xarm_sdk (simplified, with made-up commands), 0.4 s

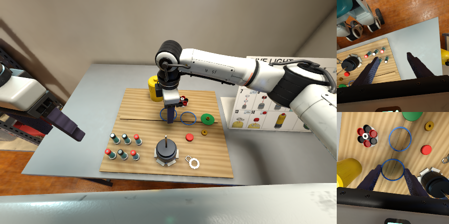R 455 -14 873, 1 1 -100, -99 -13 -1, 71. L 300 264 1024, 0 -1 -100, 24 97 0, 86. Base. Head -2 55. Camera 142 -3 1324, 57 -2 -82, -4 -100 0
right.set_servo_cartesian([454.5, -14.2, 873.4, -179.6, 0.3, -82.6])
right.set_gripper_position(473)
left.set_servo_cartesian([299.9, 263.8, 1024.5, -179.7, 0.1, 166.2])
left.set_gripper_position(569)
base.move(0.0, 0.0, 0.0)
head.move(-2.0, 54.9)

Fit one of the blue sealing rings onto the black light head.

right.set_servo_cartesian([445.3, -13.1, 961.4, -179.8, 0.2, -82.6])
right.set_gripper_position(408)
head.move(-1.9, 54.9)
